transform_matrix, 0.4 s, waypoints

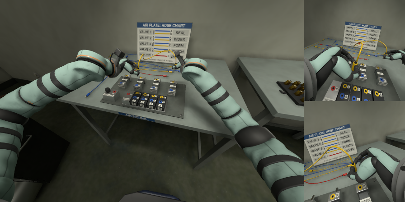R 734 -26 149, 56 65 -50, 78 -63 5, 3, tips 15 28 90, 16 49 91, 5 38 53. L 595 135 187, 33 -72 -61, -92 -39 -4, 2, tips 15 -28 90, 15 -48 91, 5 -38 53. Base. Head 9 33. Camera 202 14 420, 68 12 -72, 14 -99 -3
right matrix: 0.284 0.775 0.564 0.734 0.420 -0.630 0.653 -0.026 0.862 0.051 -0.505 0.149; gripper: 0.003; thumb: 0.015 0.028 0.090; index: 0.016 0.049 0.091; middle: 0.005 0.038 0.053
left matrix: 0.212 -0.919 0.332 0.595 -0.579 -0.392 -0.715 0.135 0.787 -0.041 -0.615 0.187; gripper: 0.002; thumb: 0.015 -0.028 0.090; index: 0.015 -0.048 0.091; middle: 0.005 -0.038 0.053
base: 0.000 0.000 0.000
head: 0.149 0.581

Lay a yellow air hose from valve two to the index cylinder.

right matrix: 0.278 0.776 0.566 0.733 0.421 -0.628 0.654 -0.025 0.863 0.057 -0.501 0.094; gripper: 0.000; thumb: 0.015 0.034 0.087; index: 0.016 0.043 0.088
left matrix: 0.211 -0.907 0.364 0.600 -0.537 -0.418 -0.732 0.117 0.817 -0.041 -0.576 0.114; gripper: 0.000; thumb: 0.015 -0.035 0.087; index: 0.017 -0.040 0.087; middle: 0.005 -0.038 0.052
